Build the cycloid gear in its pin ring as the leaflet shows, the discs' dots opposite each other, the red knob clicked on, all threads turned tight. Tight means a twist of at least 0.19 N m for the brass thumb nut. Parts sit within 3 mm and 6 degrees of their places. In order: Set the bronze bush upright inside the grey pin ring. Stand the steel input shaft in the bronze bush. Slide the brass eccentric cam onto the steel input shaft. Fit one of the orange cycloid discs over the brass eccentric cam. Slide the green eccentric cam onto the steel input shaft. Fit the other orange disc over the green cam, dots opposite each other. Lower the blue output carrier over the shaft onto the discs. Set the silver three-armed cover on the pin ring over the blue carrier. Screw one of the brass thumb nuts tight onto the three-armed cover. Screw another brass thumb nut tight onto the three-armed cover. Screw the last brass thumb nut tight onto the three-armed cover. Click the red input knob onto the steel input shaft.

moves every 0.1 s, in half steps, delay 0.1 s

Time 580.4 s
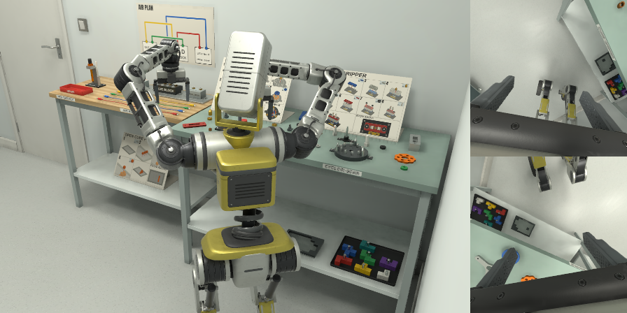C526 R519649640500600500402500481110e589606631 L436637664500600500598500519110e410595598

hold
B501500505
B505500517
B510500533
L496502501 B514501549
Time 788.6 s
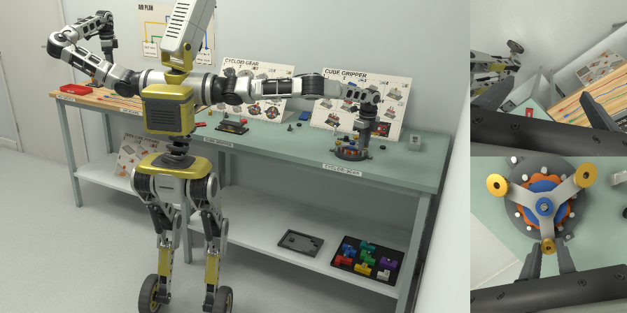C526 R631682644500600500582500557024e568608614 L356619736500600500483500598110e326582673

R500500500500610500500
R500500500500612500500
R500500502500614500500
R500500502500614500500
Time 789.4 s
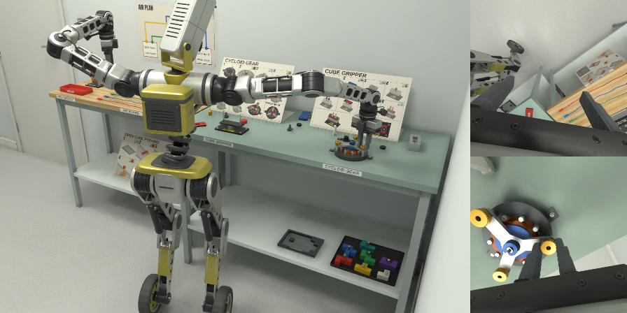C526 R631682644500600500555500417024e568606616 L356619736500600500483500598110e326582673

R502500500500614500500
R502500500500614498500
R502500500500612498500
R502500500500612500500
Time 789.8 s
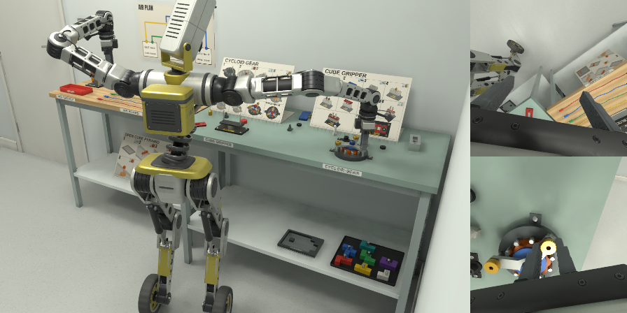C526 R631682644500600500475500403024e568605617 L356619736500600500483500598110e326582673

R502500500500612500500
R502500500500614500500e498498500
R502500500500614500500
R500500500500614500500
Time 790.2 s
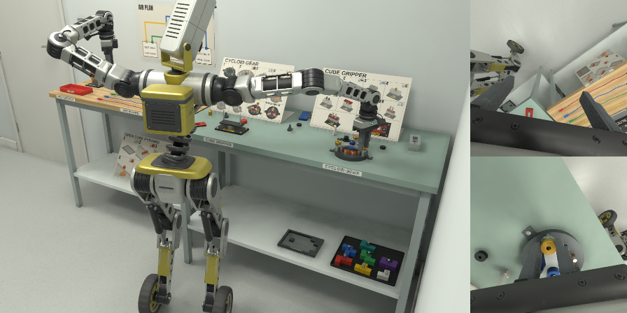C526 R631682644500600500412500452024e568604617 L356619736500600500483500598110e326582673

R500500502500614500500
R500500502500616500500
R502500500500618500500
R500500498500592500500
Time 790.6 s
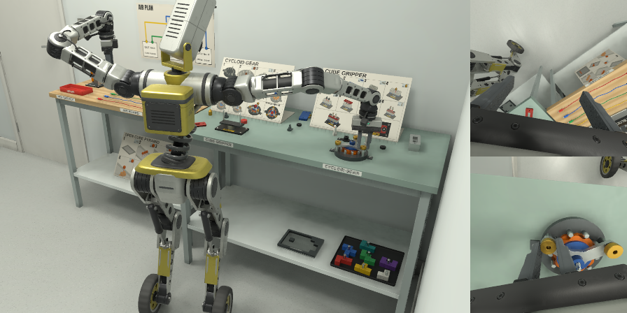C526 R631682644500600500405500531025e568603619 L356619736500600500483500598110e326582673

R500500500500546500500
hold
hold
R500500500500502500510
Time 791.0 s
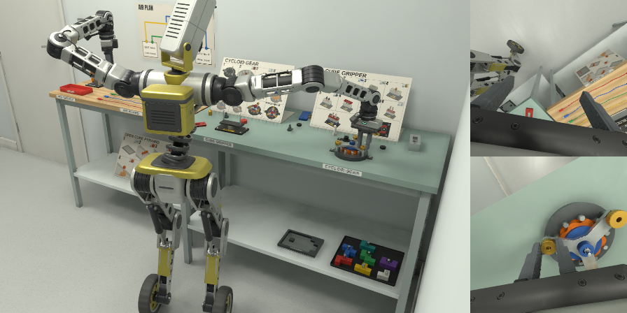C526 R631682644500600500425500566024e568602619 L356619736500600500483500598110e326582673

R500500500500502500509
hold
hold
R500496500
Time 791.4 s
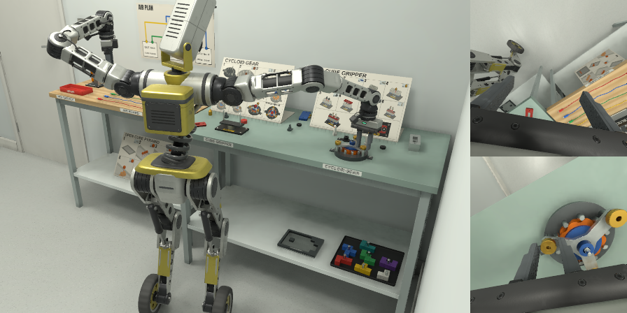C526 R631682644500600500426500567033e568602619 L356619736500600500483500598110e326582673

R500476500
R500452500
R493430505e488468488
R486420515500500500519
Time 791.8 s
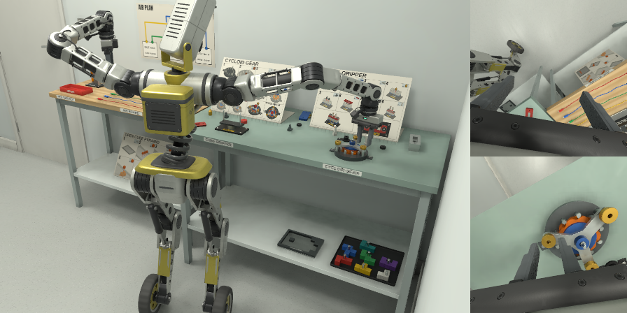C526 R631675644500600500426500567033e567600619 L356619736500600500483500598110e326582673

R482438523
R478466526
R485488519
hold
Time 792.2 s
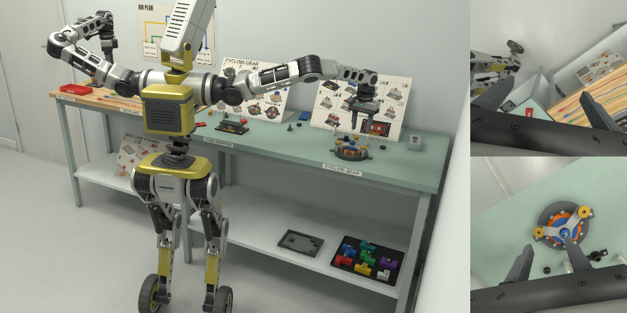C526 R627664649500600500426500567052e565592618 L356619736500600500483500598110e326582673

hold
hold
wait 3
R500500498500496500500
R499500496500490500500
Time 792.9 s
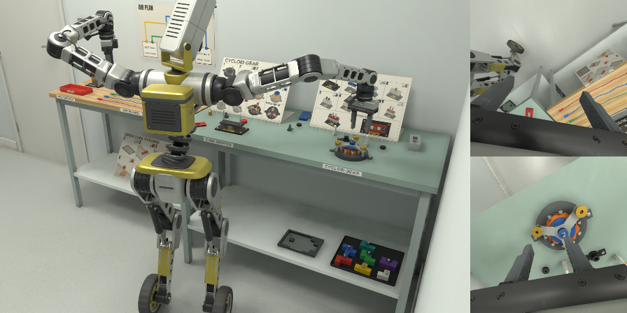C526 R627664649500600500425500567052e564592618 L356619736500600500483500598110e326582673

R499500492500482500500e498506488
R498500488500474500500e499512484
R498500488502466502500e499516480
R500502486502460502500e501518482
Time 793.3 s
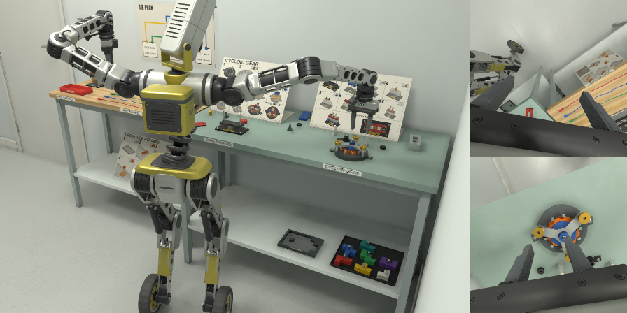C526 R627664647500600500416500554052e564593615 L356619736500600500483500598110e326582673

R500502486500454502500e501520482
R498504486500448502500e501524482
R496504489502442502500e501526480
R496506489502438502500e501528482
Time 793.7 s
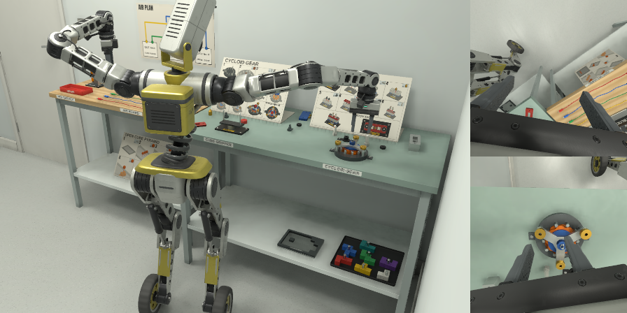C526 R626664644498600501402498521052e564597611 L356619736500600500483500598110e326582673

R497508492502434502500e501532484
R497508496500432500500e504536487
R498506500502428500500e505534491
R498504502502428500500e505532495
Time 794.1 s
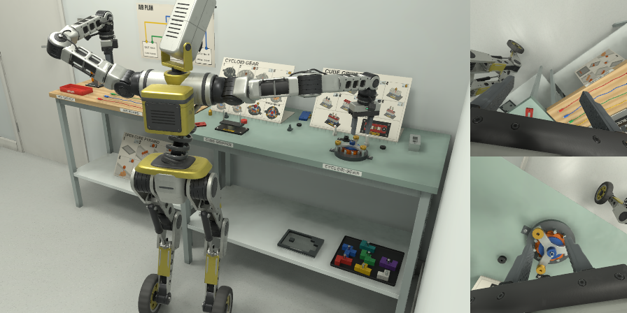C526 R626666643497600501402497479052e564604608 L356619736500600500483500598110e326582673

R501502504502430500500e504534497
R500500510502430500500e504532501
R502498510502432498500e504532501
R502496512500436498500e505524507
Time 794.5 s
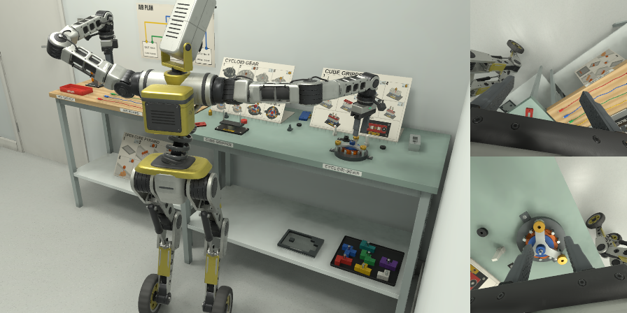C526 R626666644496600501430498428052e565611607 L356619736500600500483500598110e326582673

R502494514500440498500e506522509
R502494512500444498500e506518509
R504492511501450496500e505516505
R504490510501458496500e505512505
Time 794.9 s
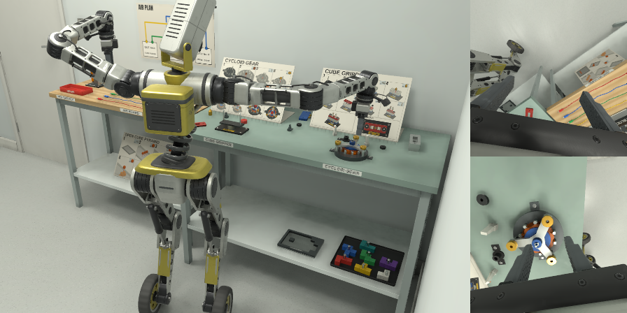C526 R626665647498600500467499406052e566616609 L356619736500600500483500598110e326582673

R502490510500466498500e503510506
R501494508500474498500e505508505
R503496506500482498500e503506506
R503496504500490500500
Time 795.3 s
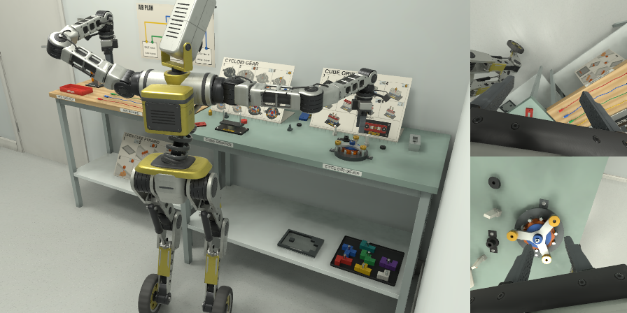C526 R627663649500600500490500400052e567618610 L356619736500600500483500598110e326582673

R500498502500496500500
hold
hold
hold
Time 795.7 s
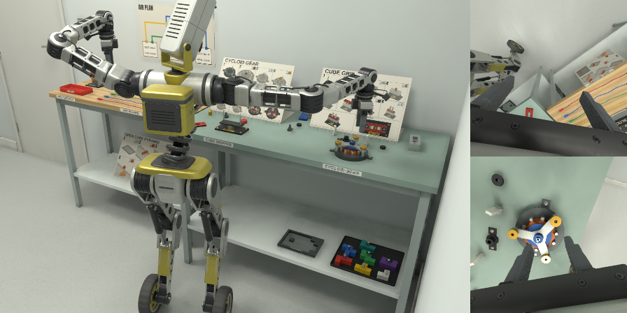C526 R627663649500600500493500400052e567619610 L356619736500600500483500598110e326582673

R475504521500494500500
R449506543500486500500
R424508566500478500500
R408512579500472500500
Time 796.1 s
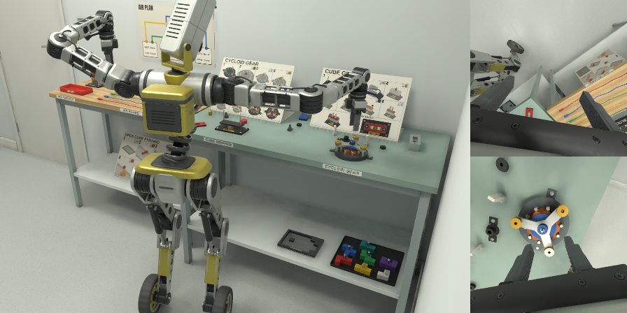C526 R620664655500600500500500400052e566619609 L356619736500600500483500598110e326582673

R401514586500466500500e505504503
R399512587500462502500e509504517
R399512587500460502500e513502528
R401512586500460502500e515500538
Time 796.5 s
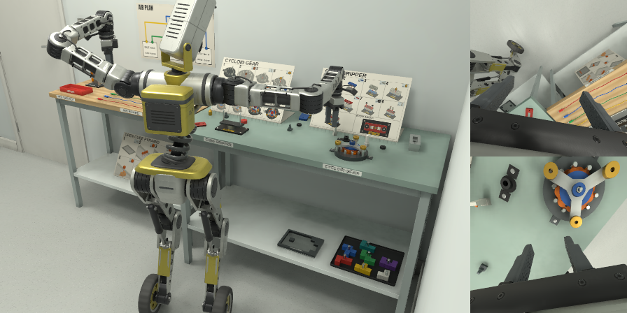C526 R600666673500600500525500403052e567619609 L356619736500600500483500598110e327582673

R401512586500458502500
R401512586500456502500
R399512587500454500500
R401512586502454500500
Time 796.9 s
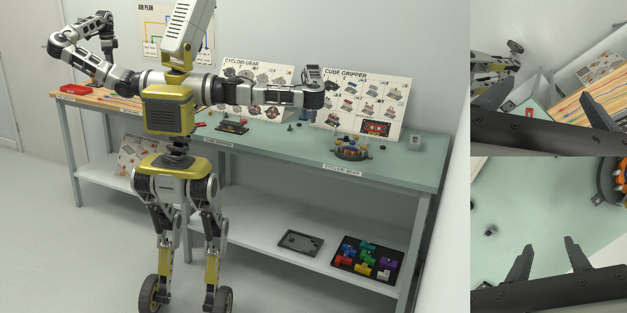C526 R579669692500600499554499416052e570619619 L356619736500600500483500598110e327582673

R401512586502454502500
R401514584500454502500e507500596
R401512586500454500500e500498606
R401512586500456500500e491500611
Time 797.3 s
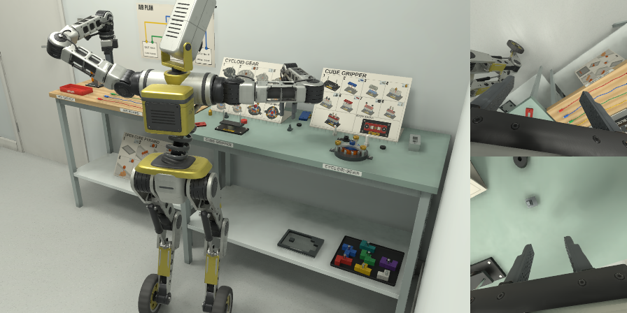C526 R558672711500600500579500439052e573619638 L356619736500600500483500598110e326582673

R401512586500458500500e481502613
R401512584500460502500e471502611
R401512584502462502500e462502608
R401514584502464500500
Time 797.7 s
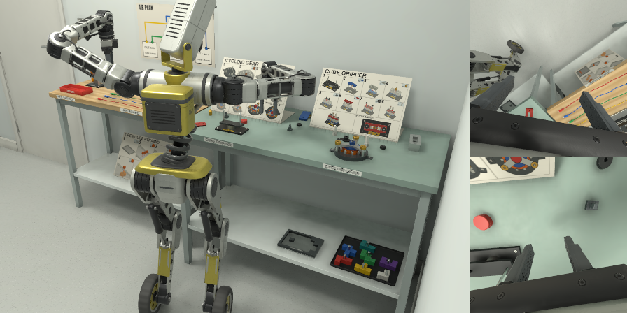C526 R537674729500600499594500466052e569619662 L356619736500600500483500598110e326582673

R401512586502466500500
R407512581500470500500
R422510566500478500500
R443508548502488500500
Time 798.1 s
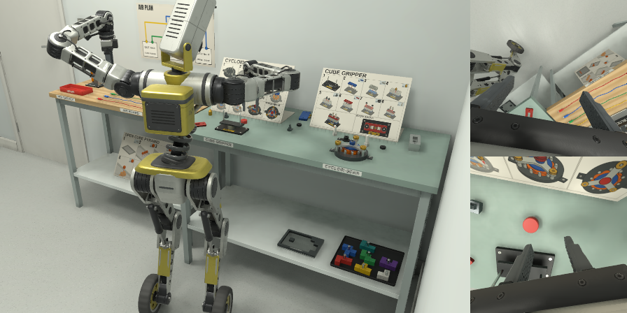C526 R517677747500600499599500490052e557621685 L356619736500600500483500598110e326582673

R472504525502494502500
hold
hold
hold
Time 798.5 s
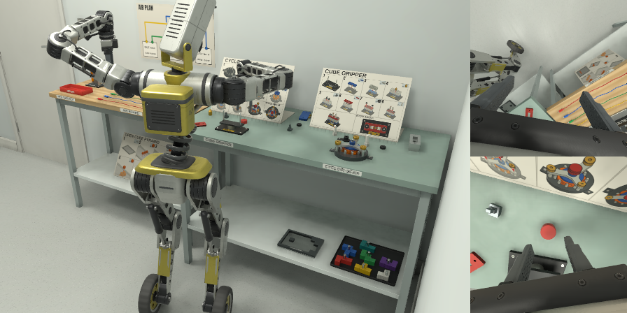C526 R512678752500600500600500494052e551621692 L356619736500600500483500598110e326582673

R500526502
R501552504
R500568502
R500566502
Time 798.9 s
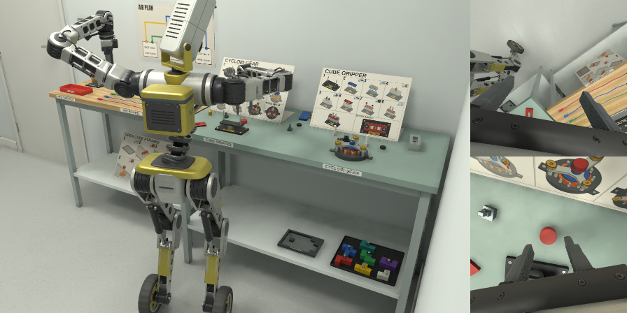C526 R512685753500600500600500493052e551624692 L356619736500600500483500598110e326582673

R500550500
R500530500
R500514500
hold
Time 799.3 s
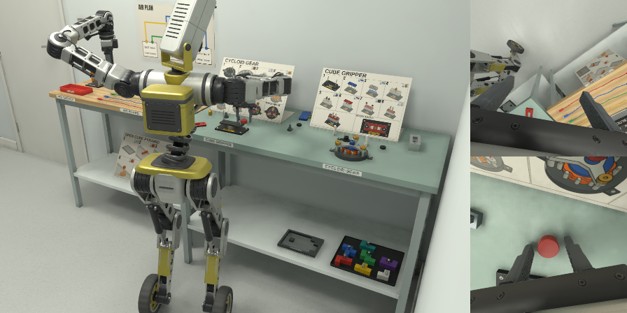C526 R512694753500600500600500494052e550629692 L356619736500600500483500598110e326582673

hold
R500500500500500500460
R500500500500500500460
R500500500500500500460
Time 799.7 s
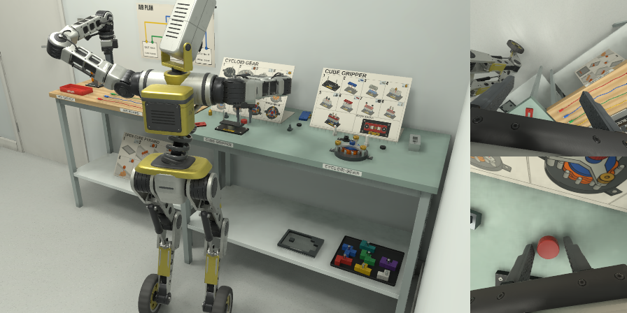C526 R512694753500600500600500494035e550629692 L356619736500600500483500598110e326582673

R500500500500500500490
R500500500500500500490
R500500500500500500490
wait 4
R502464498
R507428495500502500500
R525402479500508500500
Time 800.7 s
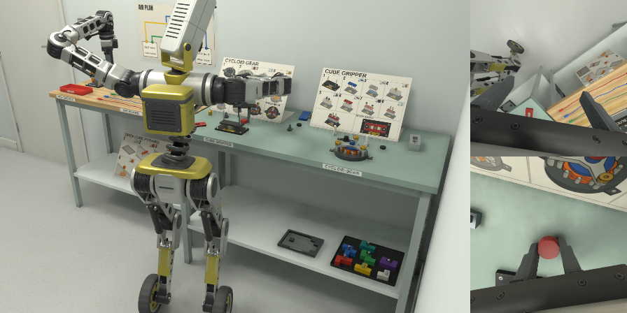C526 R512692752500600500600500494033e550628692 L356619736500600500483500598110e326582673

R548402459500516500500
R576428438500524500500
R596464420498532500500e567480407
R605488413498538500500e565490393
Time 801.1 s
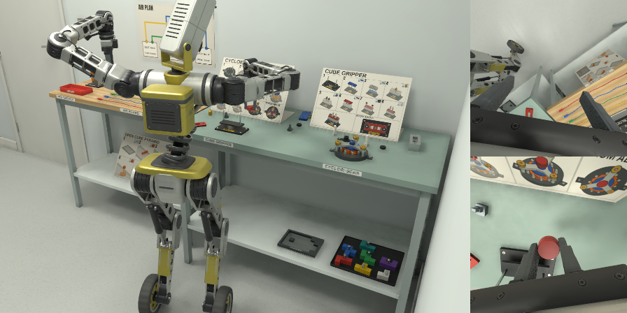C526 R521673744500600501599500483033e559620682 L356619736500600500483500598110e326582673

R607496412498542500500e553496387
R607500412498544500500e543502385
R607500412498546500500e531500385
R607500412498548500500
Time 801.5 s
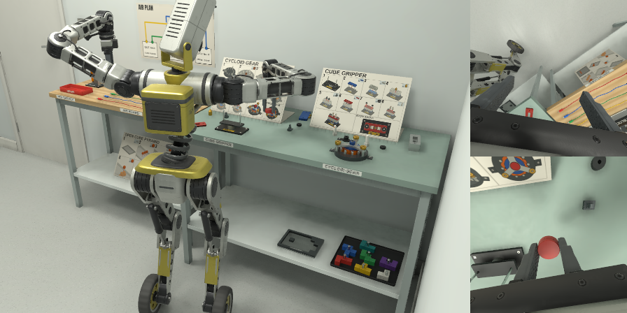C526 R543672726500600501589501455033e570619658 L356619736500600500483500598110e326582673

R607498412500550498500
R607500412500550498500
R607500412500550500500
R607500412498550500500
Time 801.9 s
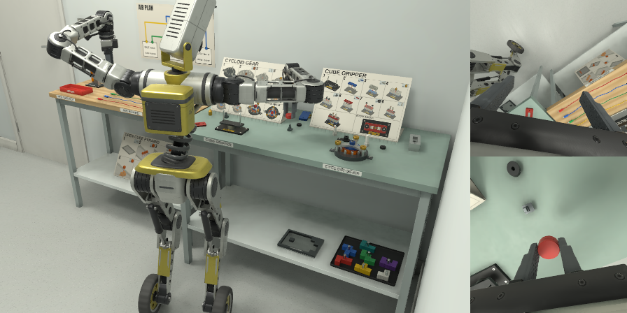C526 R566671706500600501567500426033e573619634 L356619736500600500483500598110e326582673

R605498413498548500500
R605498415500548498500
R607500412500546498500e486502446
R607500412500544500500e489504457
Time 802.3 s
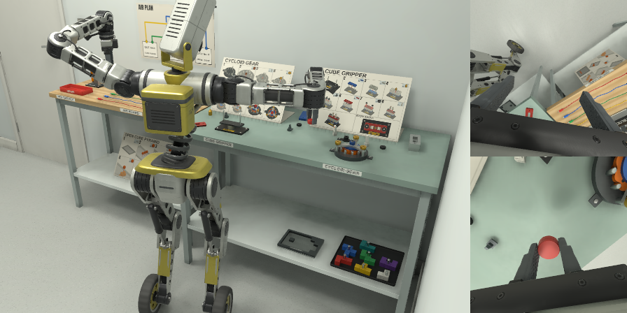C526 R588671688500600500536501407033e570618617 L356619736500600500483500598110e326582673

R605498413500542500500e491504469
R605498415500538498500e495500481
R601500417498532498500e499500494
R582500433498522498500e503500504
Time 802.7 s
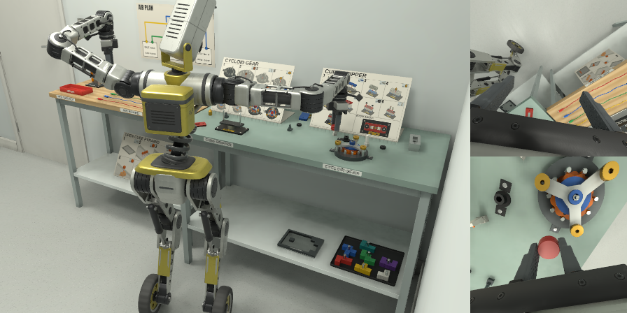C526 R610671668499600501506501400033e567619610 L356619736500600500483500598110e326582673

R557500454500514498500e503502506
R532500476
R515500491500502500500
R506498499
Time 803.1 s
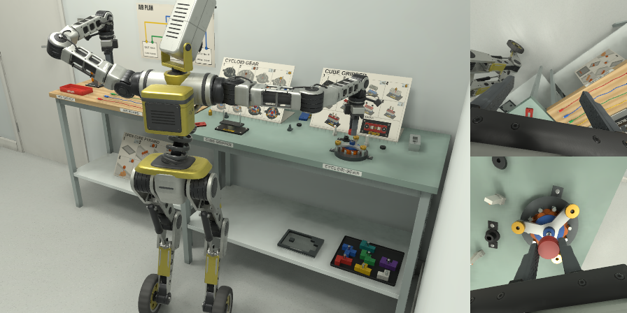C526 R623671657500600500494500400033e567619611 L356619736500600500483500598110e326582673

hold
R500500500500500498500
hold
hold
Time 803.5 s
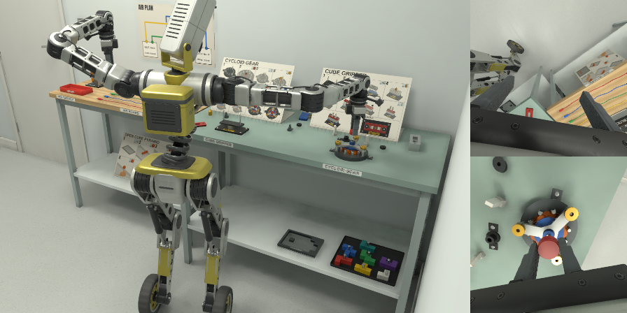C526 R624671657500600500494500400033e568619611 L356619736500600500483500598110e326582673

R500518500
R500534500
R500534500
R500522502
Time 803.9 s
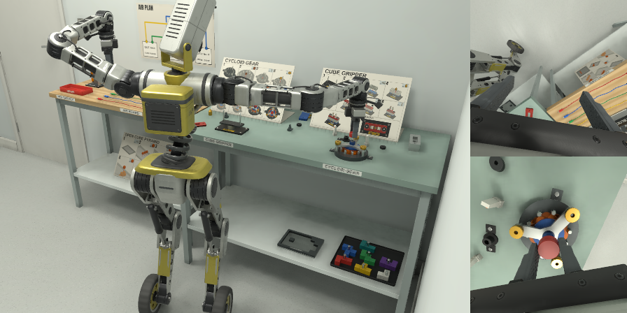C526 R624675657500600500493500400033e567619611 L356619736500600500483500598110e326582673

R500510500
hold
hold
hold
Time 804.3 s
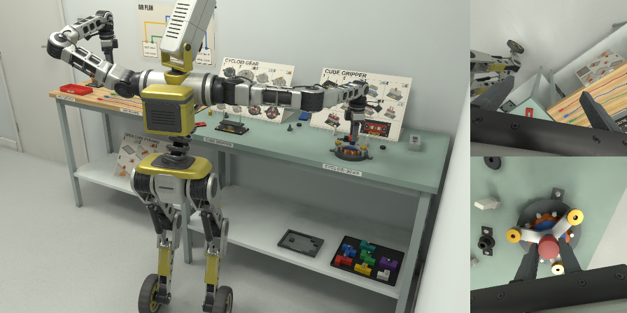C526 R624678657500600500494500400033e568619611 L356619736500600500483500598110e326582673

R500504500
R500508500
R500510500
R498510502
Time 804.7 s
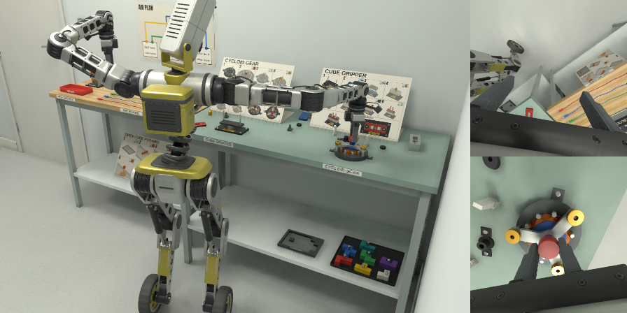C526 R624679657500600500493500400033e568619611 L356619736500600500483500598110e326582673

R500512500
R500516500
R500518500
R500520500
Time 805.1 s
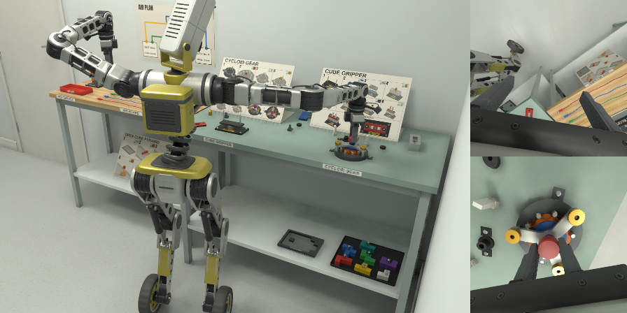C526 R623679657501600500493500400033e568619612 L356619736500600500483500598110e326582673

hold
hold
R502512500
R502504500
R502498500
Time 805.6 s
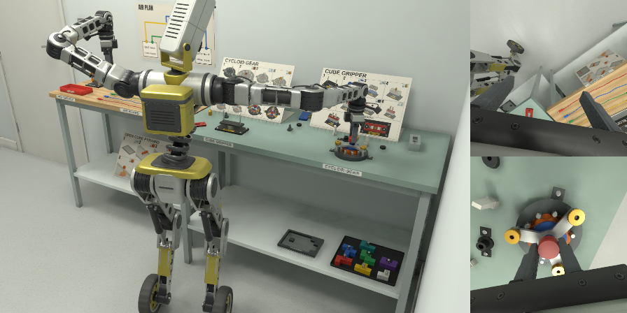C526 R623679657500600500493500400033e568619612 L356619736500600500483500598110e326582673

R500494500
hold
hold
R500496500
